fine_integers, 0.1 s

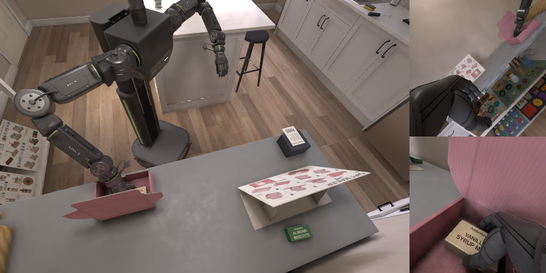R 301 -572 848, 28 24 -93, 65 -76 0, 49, tips 13 6 105, 18 68 105, 3 68 106, -10 68 102, -23 67 92. L 379 204 993, 21 -27 -94, -53 77 -34, 47, tips 13 -10 105, 18 -69 105, 3 -69 105, -10 -70 102, -23 -71 92. Base. Camera 621 -675 1689, -17 52 -84, 91 40 7
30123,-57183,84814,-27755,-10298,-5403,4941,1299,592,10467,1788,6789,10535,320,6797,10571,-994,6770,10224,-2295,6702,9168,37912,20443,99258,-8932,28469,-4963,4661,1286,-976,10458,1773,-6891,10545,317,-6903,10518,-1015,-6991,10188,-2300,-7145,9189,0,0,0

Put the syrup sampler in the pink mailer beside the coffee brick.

30102,-57129,84291,-27783,-10290,-5380,3491,1417,3492,9965,1759,5259,10314,259,6100,10436,-960,6358,10188,-2324,6524,9193,37910,20450,99245,-8932,28463,-4972,4685,1296,-949,10459,1769,-6963,10544,315,-6888,10515,-1017,-6976,10186,-2311,-7155,9217,8,1,-2
